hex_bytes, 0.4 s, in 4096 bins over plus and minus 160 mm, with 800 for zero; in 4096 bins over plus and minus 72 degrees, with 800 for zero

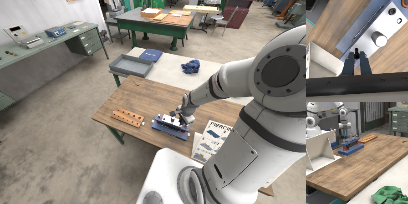R 184 601 308, 0 100 0, -39 0 92, 11. Base. Camera 766, 0 79 62, 100 0 0

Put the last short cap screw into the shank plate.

7FF8038827F67FC7FFFFF800800800
